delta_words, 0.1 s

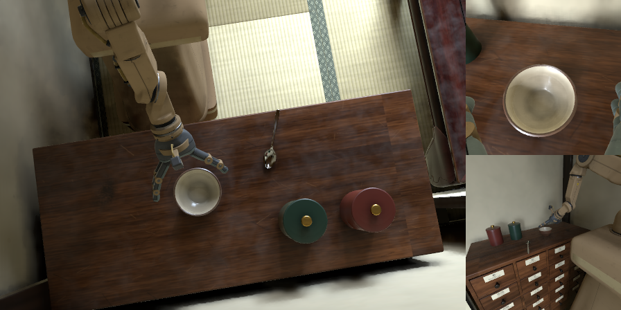R -80 1023 55, 28 61 -74, -94 0 -35, 106, tips 0 -76 115, 10 75 116, -10 75 116. Camera 1118, 1 99 11, 100 -1 0

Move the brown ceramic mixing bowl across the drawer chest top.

R right 5 down 19 near 3 tipaway 0t500500500i500500500m500500500
